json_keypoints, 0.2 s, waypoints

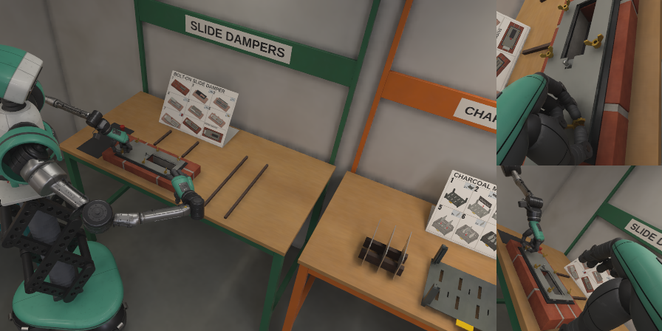R 475 -301 238, -1 65 -76, 0 76 65, 96, tips 15 -8 124, 21 102 125, 4 103 125, -13 103 121, -27 98 105. L 383 201 62, 0 0 -100, -94 34 0, 1, tips 18 -35 107, 18 -59 108, 7 -44 66, -10 -42 59, -22 -40 53. Base. Camera 120 -1430 1397, 39 64 -66, 88 -46 8
{"right": {"points": [476.2, -378.7, 329.8, 474.8, -344.9, 201.0, 474.8, -256.8, 276.0], "thumb": [15.2, -8.1, 124.2], "index": [20.8, 102.3, 125.3], "middle": [4.4, 102.9, 125.2], "ring": [-12.5, 103.0, 121.2], "little": [-27.2, 98.3, 105.4]}, "left": {"points": [383.8, 201.3, 182.5, 373.3, 204.5, 62.5, 393.3, 197.2, 62.5], "thumb": [17.8, -35.1, 106.6], "index": [18.4, -59.1, 107.7], "middle": [6.8, -43.8, 66.0], "ring": [-9.8, -41.8, 58.6], "little": [-21.9, -40.5, 53.0]}, "base": [0.0, 0.0, 0.000]}

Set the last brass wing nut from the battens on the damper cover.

{"right": {"points": [476.3, -378.8, 329.7, 474.8, -345.2, 200.8, 474.8, -256.9, 276.0], "thumb": [15.2, -8.2, 124.1], "middle": [4.4, 103.5, 125.2], "ring": [-12.5, 103.7, 122.0], "little": [-28.0, 101.5, 103.3]}, "left": {"points": [383.3, 201.5, 180.4, 373.3, 204.4, 60.4, 392.1, 197.5, 60.4], "thumb": [18.2, -37.7, 105.4], "index": [18.9, -56.0, 105.9], "middle": [6.8, -43.9, 66.5], "ring": [-9.9, -41.8, 58.5], "little": [-21.1, -40.9, 53.2]}, "base": [0.1, -0.2, 0.000]}
